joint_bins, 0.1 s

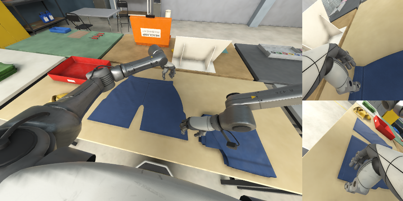R joints 97 66 -125 131 -112 11 -171, 362 -142 58, 0 0 -100, 15 99 0, 45, tips 14 20 134, 25 81 136, 6 81 135, -11 82 131. L joints 64 29 -55 77 67 -59 2, 767 26 82, -1 1 -100, -61 79 1, 45, tips 14 -20 134, 24 -81 135, 6 -81 136, -11 -82 131. Torso joints 714. Base. Head 13 52. Camera 130 16 586, 60 14 -79, 22 -98 0

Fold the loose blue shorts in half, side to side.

128 128 128 128 128 128 128 109 128 128 128 128 128 128 128 128 128 128 128 128 132 117 127 108 134 133 113 110 128 128 128 128 128 128 128 128 128 128 128 128 128 128 128 128 128 128
